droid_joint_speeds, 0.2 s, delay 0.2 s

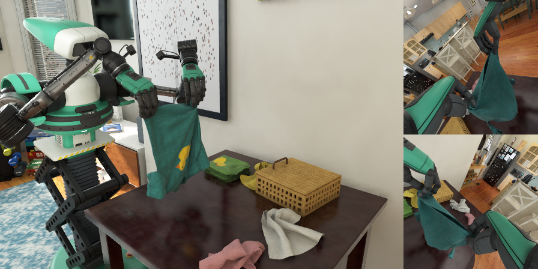R joints 93 28 -53 103 65 -95 53, 520 -15 1116, -3 17 -99, 97 26 1, 0, tips 16 43 122, 21 56 125, 4 54 124, -13 51 122, -27 53 109. L joints 75 49 -30 110 78 -89 8, 519 168 1112, 11 -9 -99, -76 64 -14, 0, tips 4 -58 115, 19 -43 120, 3 -64 128, -13 -51 122, -27 -53 109. Torso joints 209. Camera 1264 -603 1352, -63 71 -32, 75 66 -3

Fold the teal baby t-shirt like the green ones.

[0.00, 0.00, 0.00, 0.00, 0.00, 0.00, 0.00, 1.00, 0.000, 0.000, 0.000, 0.000, 0.000, 0.000, 0.000, 0.000, 0.000, 0.000, 0.000, 0.000, 0.000, 0.000, 0.000, 0.00, 0.00, 0.00, 0.00, 0.00, 0.00, 0.00, 1.00, 0.000, 0.000, 0.000, 0.000, 0.000, 0.000, 0.000, 0.000, 0.000, 0.000, 0.000, 0.000, 0.000, 0.000, 0.000, 0.000]
